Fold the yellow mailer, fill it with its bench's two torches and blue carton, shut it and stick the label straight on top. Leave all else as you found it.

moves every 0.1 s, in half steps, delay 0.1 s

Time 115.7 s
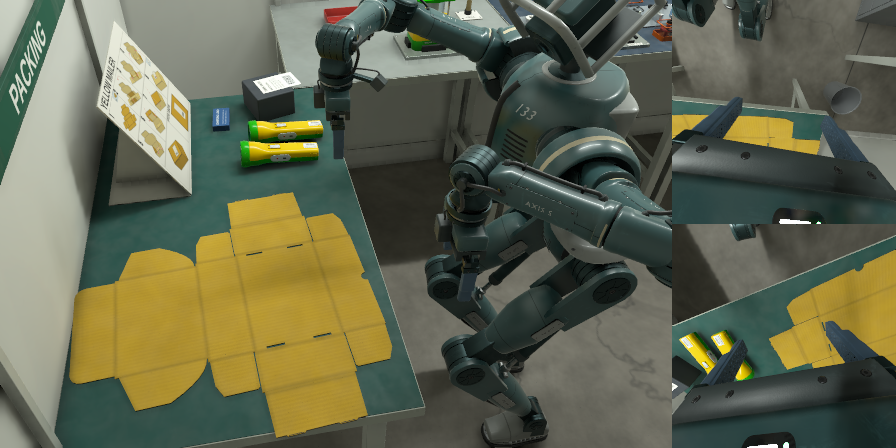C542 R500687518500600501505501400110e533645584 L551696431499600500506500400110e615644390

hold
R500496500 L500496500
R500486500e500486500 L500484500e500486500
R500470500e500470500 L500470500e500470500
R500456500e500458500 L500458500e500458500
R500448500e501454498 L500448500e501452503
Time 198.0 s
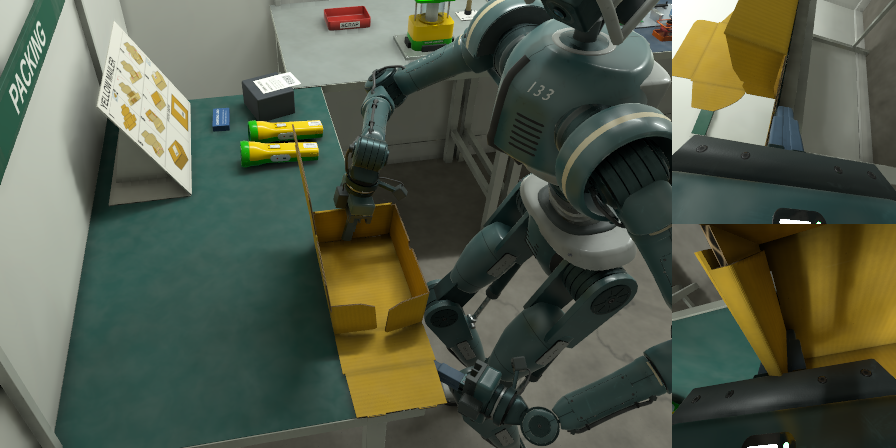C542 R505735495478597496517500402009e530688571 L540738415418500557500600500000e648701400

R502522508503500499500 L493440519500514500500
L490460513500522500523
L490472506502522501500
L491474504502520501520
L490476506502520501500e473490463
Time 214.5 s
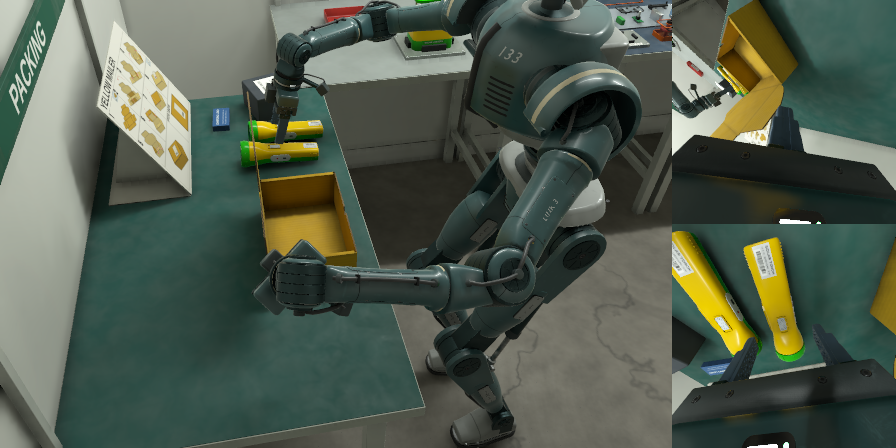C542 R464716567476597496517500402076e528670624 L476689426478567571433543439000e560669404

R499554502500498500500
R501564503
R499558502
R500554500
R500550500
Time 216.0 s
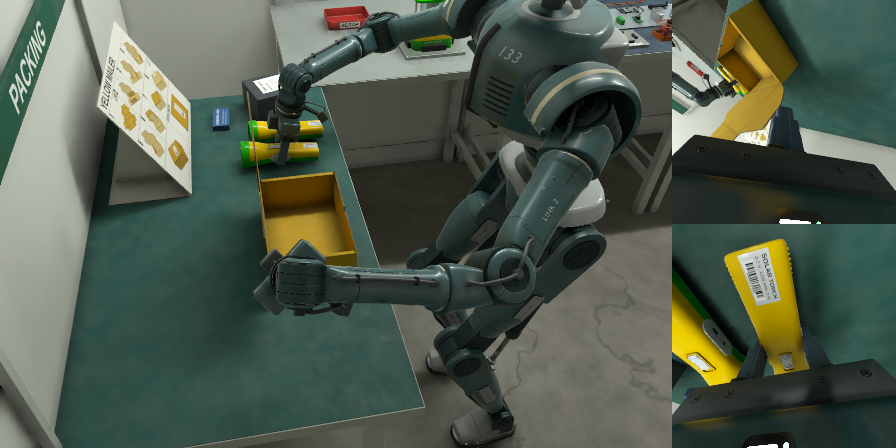C542 R464734568476597496518500402045e531677622 L476689426478567571433543439000e560669404

R500464500500500500490e493480508
R498428499500500500490
R500410500
R503416499
R502448501
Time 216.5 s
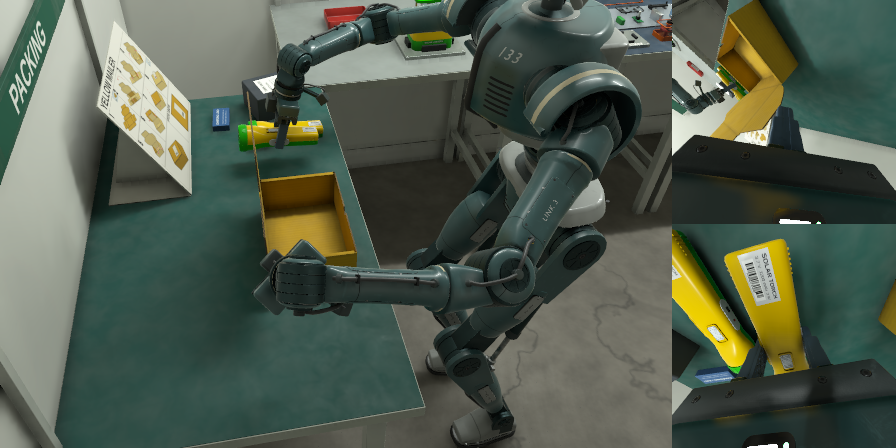C542 R464720568476597496518500402045e529672624 L476689426478567571433543439000e560670404

R499480502
hold
hold
R512496488501484503500
R523490476501468505500
R528488472503460506500
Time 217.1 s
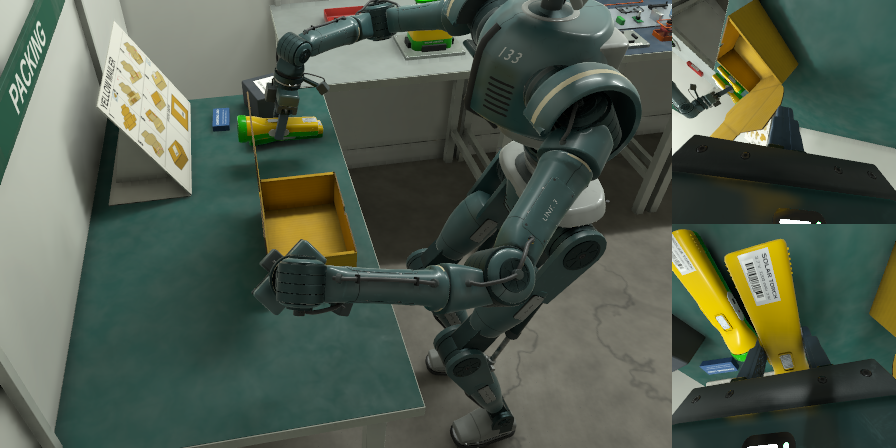C542 R465715567476597495522501403045e529670625 L476689426478567571433543439000e560670404

R528488472504460505500
R528488472502462504500
R528488472502462504500
R526488471504462505500
R525490468504462505500
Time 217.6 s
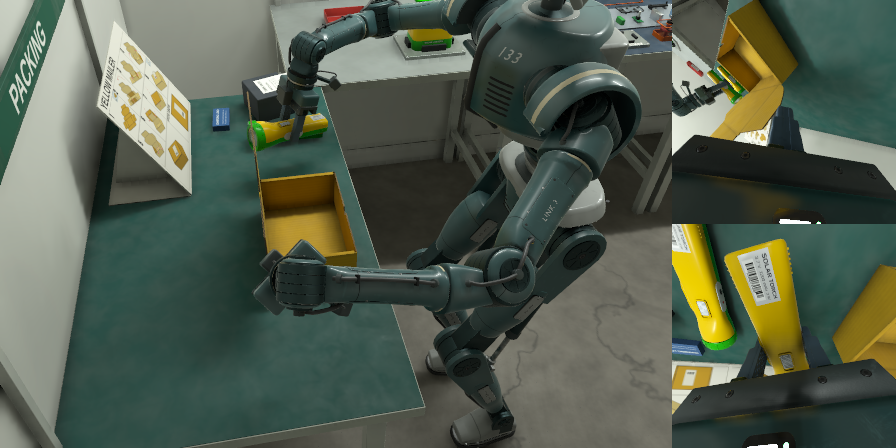C542 R472712560475596489555505417045e530669626 L476689426478567571433543439000e560670404

R525490461502462504500
R522490455502460504500
R519490448503460506500
R515492442503462506500
R512494433504462505500
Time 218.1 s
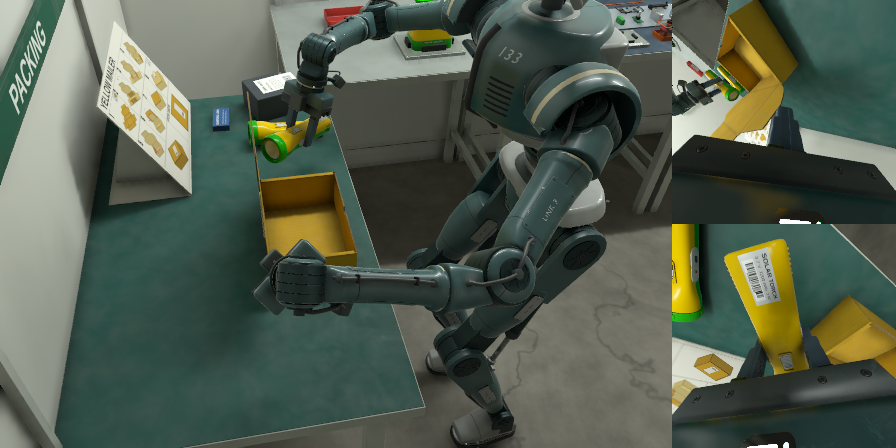C542 R478710549476595483581510442045e527669623 L476689426478567571433543439000e560670404

R508494426502462504500e465500452
R505496415502462504500
R502496406501462505500
R498498397503462506500
R496498391503462506500
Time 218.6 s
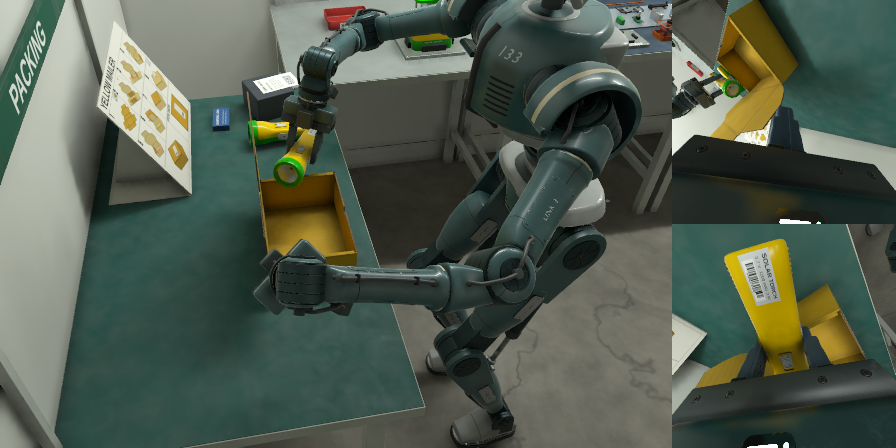C542 R480709528479595477595515474045e518670609 L476689426478567571433542439000e560669404

R495498386501462505500
R494500388501462505500
R493508396502464504500
R491522412502470504500
R491542444501482503500
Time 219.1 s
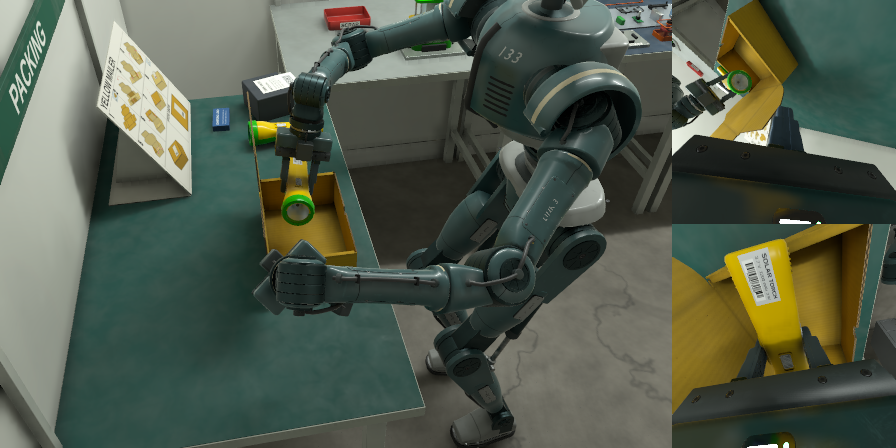C542 R479709499483595474598519509045e510670584 L476689426478567571433542439000e560669404

R489560475
R488568493
R490568497
R490568497
R490564497500500500510
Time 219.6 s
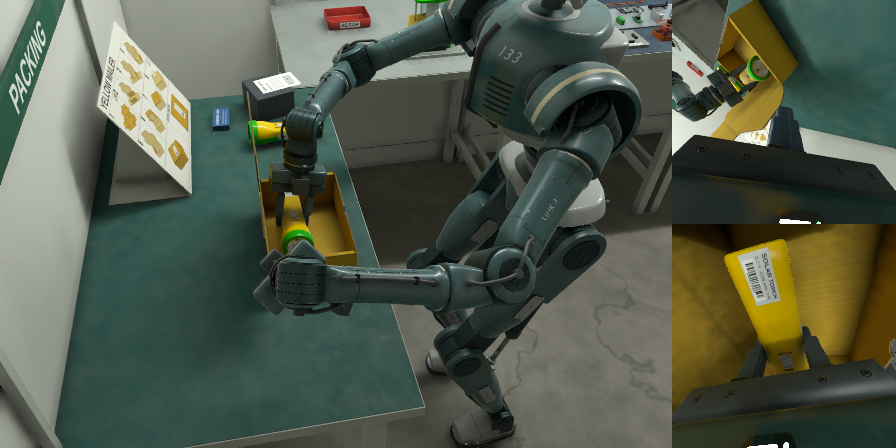C542 R476724491485595473596520517045e512675576 L476689426478567571433542439000e560669404

R494540499500500500507
R498514499
hold
hold
hold
